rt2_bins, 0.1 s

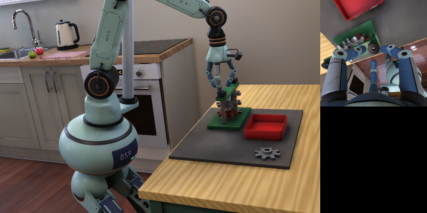R 366 220 194, 0 0 -100, -65 -76 0, 40, tips 0 -29 146, 24 14 147, -24 14 147. Base. Camera 1054 -973 587, -61 73 -31, 79 60 -12

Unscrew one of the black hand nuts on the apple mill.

0 128 128 128 128 128 128 175 128 128 128 128 128 128 128 128 128 128 128 128
